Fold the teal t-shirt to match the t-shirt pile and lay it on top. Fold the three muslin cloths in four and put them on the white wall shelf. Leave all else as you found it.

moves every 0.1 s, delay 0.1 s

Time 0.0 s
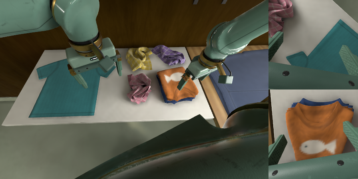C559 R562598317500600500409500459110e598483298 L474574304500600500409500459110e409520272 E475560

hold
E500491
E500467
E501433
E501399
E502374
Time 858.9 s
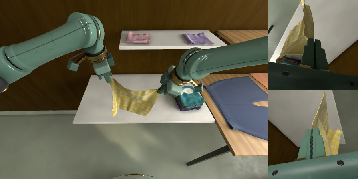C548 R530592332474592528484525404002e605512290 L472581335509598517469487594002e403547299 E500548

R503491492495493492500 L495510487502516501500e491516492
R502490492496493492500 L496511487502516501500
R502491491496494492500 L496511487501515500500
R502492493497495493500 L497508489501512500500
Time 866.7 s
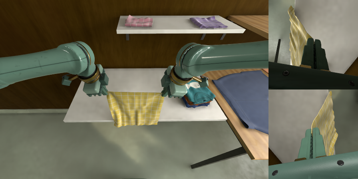C548 R533592329486596525500526403002e607524291 L469592330514596524500475597002e393544292 E500548

R500504516505500500500 L499505516506500500500
R500505515505500500500 L499506516505500500500
R500507515505500500500 L500507515505500500500
R500508515505500500500 L500507515505501500500
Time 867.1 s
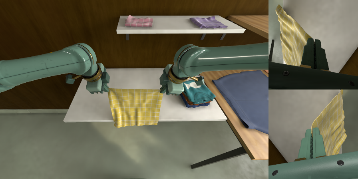C548 R533594335486594531500532405002e606527292 L468594337514594531500469595002e394547292 E500548

R500508515505500500500 L500508515506500500500
R500508515505500500500 L500508515506500500500
R500508515506500500500 L500509514505500500500
R500508514506500500500 L499509514505500500500
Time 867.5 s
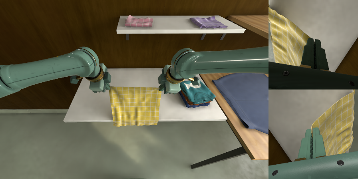C548 R533598342486592538500538408002e605530293 L469598343514592538500462592002e395551292 E500548

R500509513505500501500 L500508513505500500500
R500509513505500500500 L500509513506500500500
R500509513506500500500 L500509513506500500500
R500510513506500500500 L500510513506500500500
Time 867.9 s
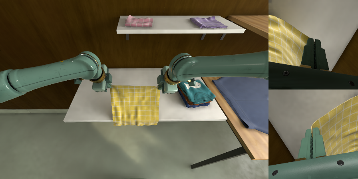C548 R533602348486588544500545411002e604534294 L468602349514589544500455589002e396555292 E500548

R501510513506500500500 L500510512506500500500
R500511512506500500500 L500511512506500500500
R500511512506500500500 L499511512506500500500
R500511511506500500500 L500511511506500500500
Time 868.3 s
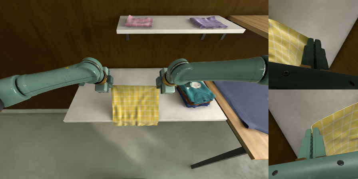C548 R533606353486585551500552415002e603539295 L468606354514585551500448586002e397559292 E500548

R500511511506500500500 L500511511506500500500
R500511511506500500500 L500511511505500500500
R500511511505500500500 L500511511505500500500
R501511511505500500500 L500511511506500500500
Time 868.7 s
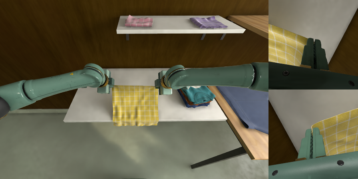C548 R533611358486580558500559419002e602544296 L469611359514581557500442582002e399562291 E500548

R500511510505500500500e497509501 L499512511506500500500
R500511510506500500500e496509501 L499512510506500500500
R500511510506500500500 L500512509505500500500
R500509508 L501509508504501500500
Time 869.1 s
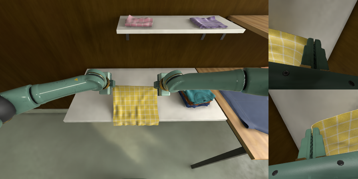C548 R533616363486576564500564423002e600548296 L468616364514576563500436577002e400566291 E500548

R500507505503500500500 L500506505503500500500
R500503503 L499502503502500500500
hold
hold
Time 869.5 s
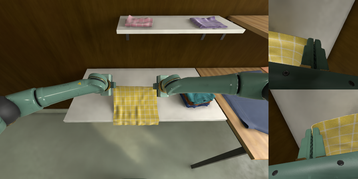C548 R533619365486574566500567426002e599550296 L469619366514574566500433575002e401568290 E500548

hold
L500500499
hold
hold
hold
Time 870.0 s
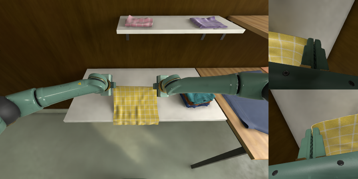C548 R533619365486574566500567426002e599550296 L469619366514574566500433575002e401568290 E500548

hold
R500499501 L500499501
R500499502 L500499503
R500499503 L500499505
R501499504 L501498506501500500500
R501499505 L501498507
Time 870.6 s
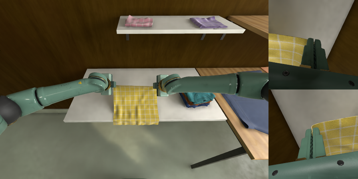C548 R533619367486574566500567426002e599550297 L469619368514574566500433574002e402568291 E500548

R501499505 L501499506
R501499504 L501499505
R501499503 L500499503
R501499499 L500499499501499500500
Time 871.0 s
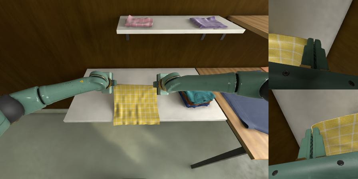C548 R533619369486574566500567426002e598550297 L469619370514573566500433574002e403568292 E500548

R500499495501500501500 L500499494
R501500490 L501500490
R501500488501500500500 L501500487
R501500487 L501500485501500500500
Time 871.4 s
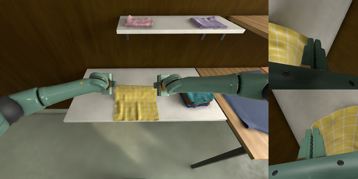C548 R534619365485573567500568426002e600550296 L469619367514573567500432574002e402568291 E500548

R501499487501500500500 L501500485
R500499486 L500500486
R500500486501500500500 L500499486501500500500
R500500486 L500500486
